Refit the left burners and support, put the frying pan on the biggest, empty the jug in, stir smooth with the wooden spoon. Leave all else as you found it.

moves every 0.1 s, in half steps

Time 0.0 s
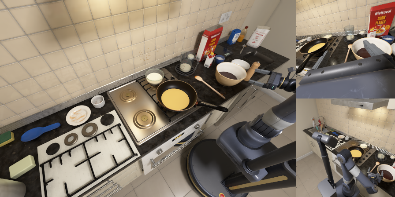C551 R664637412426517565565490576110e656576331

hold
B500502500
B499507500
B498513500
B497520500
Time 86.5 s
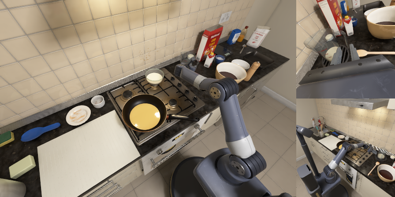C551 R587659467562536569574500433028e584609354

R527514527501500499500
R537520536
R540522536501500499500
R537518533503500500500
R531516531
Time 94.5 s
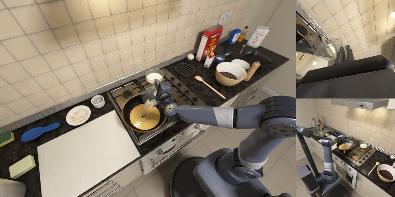C551 R508623386472507596516402512009e593579300

R483498486511498486500
R484498487511500486500
R483498486511498486500
R479494485511498486500
R476492482514500483500
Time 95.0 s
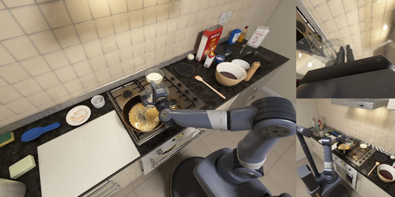C551 R502622382471501596501400501009e588580301

R473490479514500480500
R474488478514500480500
R473488476517498480500
R470492476518498479500
R471494478515500479500
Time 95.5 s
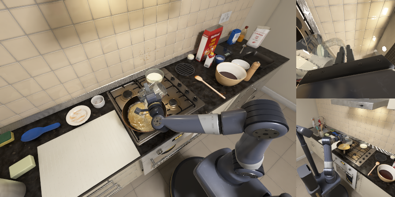C551 R493620376471492595481403487009e581582300

R473496479514500480500
R480496483511500486500
R487496487508500491500
R494496494506500494500
hold
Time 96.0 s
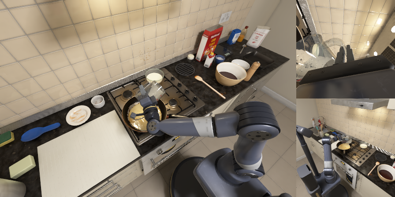C551 R489620373470488595471407479009e577584300

hold
hold
hold
hold
hold
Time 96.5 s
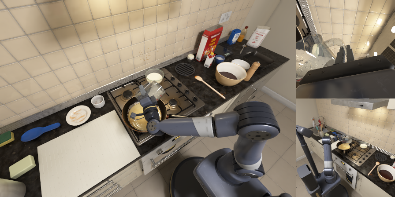C551 R489620373470488595471407479009e577584300

hold
hold
hold
hold
hold
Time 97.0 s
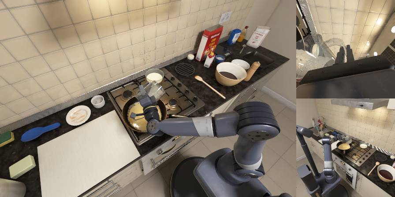C551 R489620373470488595471407479009e577584300

hold
hold
hold
hold
hold
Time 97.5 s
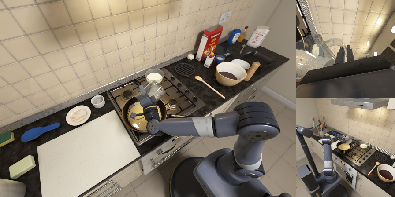C551 R489620373470488595471407479009e577584300

hold
hold
hold
hold
hold
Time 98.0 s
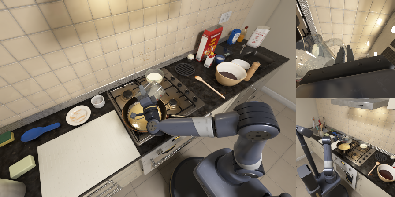C551 R489620373470488595471407479009e577584300

hold
hold
hold
hold
hold
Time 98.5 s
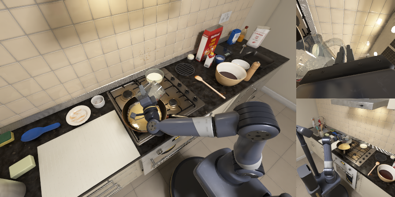C551 R489620373470488595471407479009e577584300

hold
hold
R511500506496500504500
R521502512492500511500
R533504521486500520500
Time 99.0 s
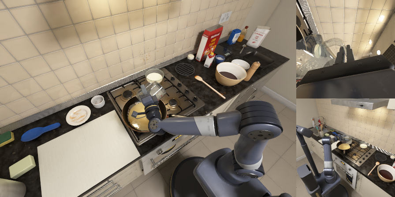C551 R491621374470491595477404484009e578583300

R541506529482500524500
R546506531479500527500
R547506532478502529500
R546506531479502530500
R546502531479502530500
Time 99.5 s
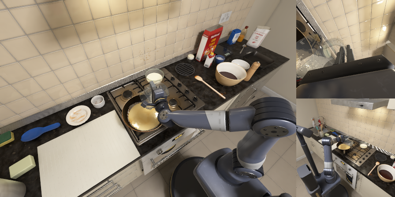C551 R503623383472502596504400503009e587580301

R546498528479504530500
R546494525479506530500
R543492522479506530500
R543492522479506530500
R544496524479504530500
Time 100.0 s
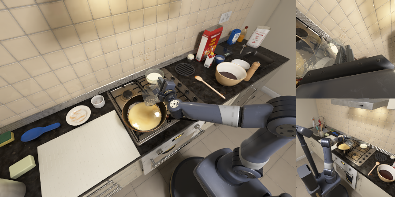C551 R514622390473514595533408522009e597578299

R544498521481506529500
R544500518482508530500
R544504518481508531500
R547506521481508531500
R550508526483510531500
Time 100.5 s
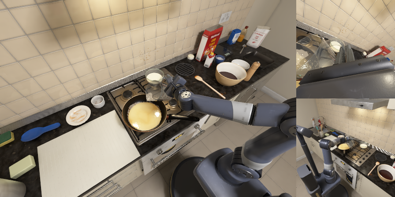C551 R526623396474523594559427534009e605576297

R554508539488516530500
R559512552492522528500
R563514561496526524500
R564516569499528521500
R566516576502530521500
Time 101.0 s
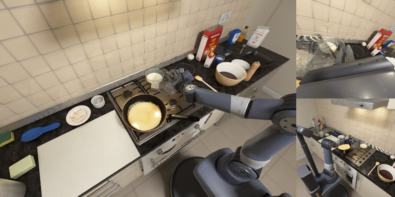C551 R542627412490523597581446522009e603577301

R567516577502532521500
R566516576503532520500
R565516574503532520500
R566518576502532518500
R567516574502532518500
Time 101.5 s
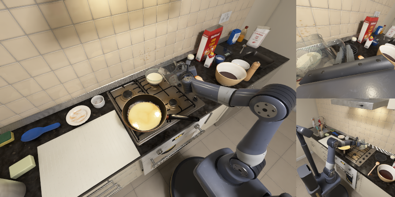C551 R560632433515522596592462494009e596580314

R567516574503532520500
R565518574503532520500
R563518573503532520500
R565518571503532520500
R565518571503532520500
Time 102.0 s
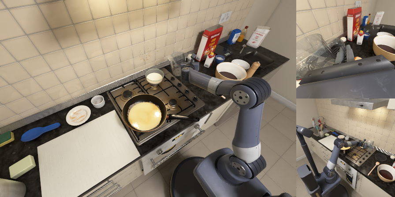C551 R578637454539525589591480465009e592588332

R566518573503532520500
R566520573502532518500
R563526570503530517500
R559536566503528517500
R550542557503522514500
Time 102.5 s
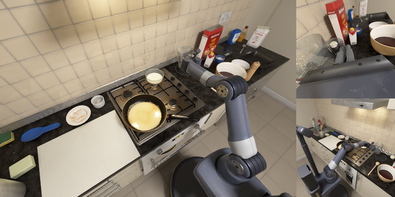C551 R594646473558532575580495440009e590603352

R537544542502516510500
R527542529503510506500
R522542524503506506500
R520544520501504504500
R519548518500504503500
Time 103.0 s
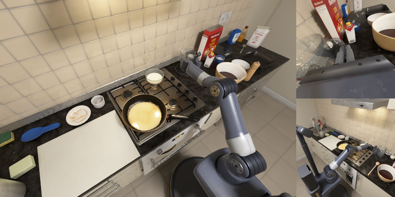C551 R601659481563534570575499433009e590616362

R513548515
R510544513
R507534507501500501500
R506520503
hold
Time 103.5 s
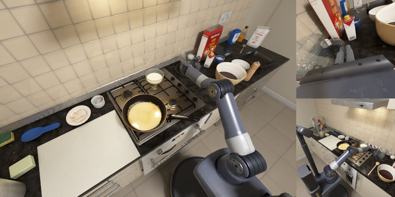C551 R603667484562534570574503433009e591622366

hold
hold
R501498499500500500500
hold
hold
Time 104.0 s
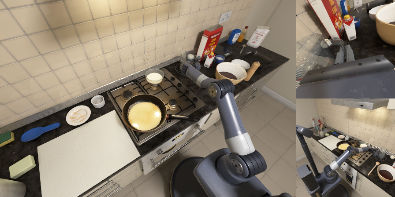C551 R603667484562534571574503433009e591621366

hold
R501498499500500500500
hold
hold
hold
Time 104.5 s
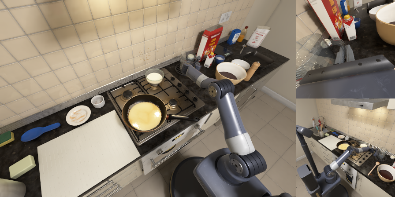C551 R603667485562534571574503433009e591621366

hold
R501498499500500500519
hold
hold
hold
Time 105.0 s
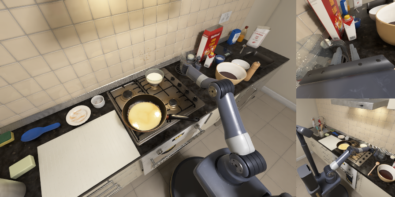C551 R603667485562534571574503433028e591621366

R494496489497500497500
R480492475496500496500
R466484458
R458476443499498499500
R467476440499492499508
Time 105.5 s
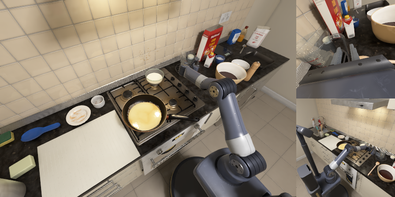C551 R596663475562534571576500435028e588615361

R489486448497484500500
R514496455494476503500
R533502454493468502500
R540506453492464500500
R543508453490464502500
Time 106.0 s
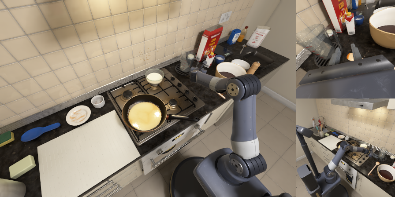C551 R601664462540538583590497458036e597597347

R539508454492464503500
R538506456492464503500
R532508459490470502500
R525506466490478502500
R522506471487480502500
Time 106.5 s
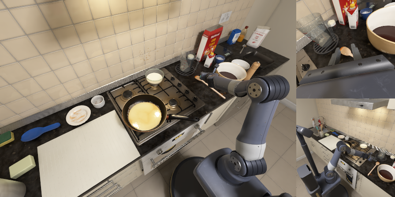C551 R610666452516546587599496484036e608587335

R524508470484480502500
R524506470487478502500
R524504470493476501500
R525506469496476501500
R525504469500476503500
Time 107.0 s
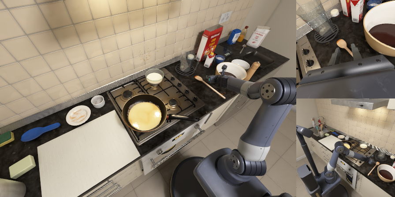C551 R616667444497554584600496507036e615584329

R521502473506478503500
R520498477509484503500
R520500477504484501500
R524502470500478500500
R531506460496470501500
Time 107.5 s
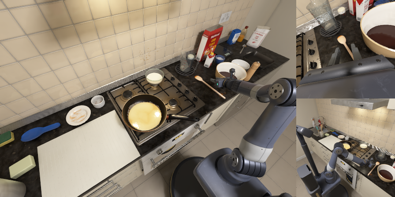C551 R623668437479551583597497526036e621583326

R536508451493466502500
R540520447492466500500
R538534450493470502500
R531546460496478501500
R525554469497486500500
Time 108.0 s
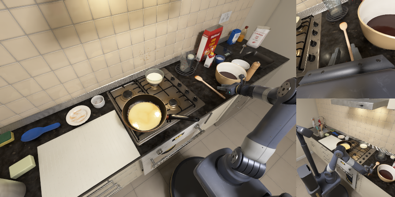C551 R633677424458555572586500550036e631585327

R518554479
R511546486499498501500
R507532490
R504514496
hold
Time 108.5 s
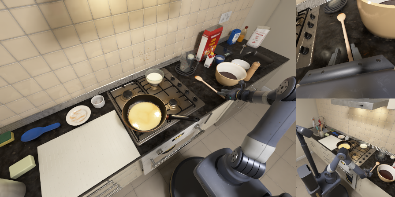C551 R635685421457556571585500552036e636588332

hold
hold
hold
hold
hold
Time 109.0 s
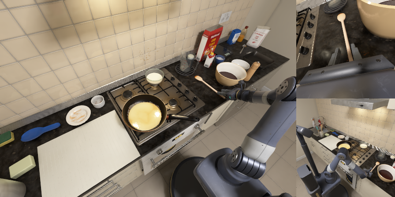C551 R635685421457556571585500552036e636588332

R499500499
hold
hold
hold
hold
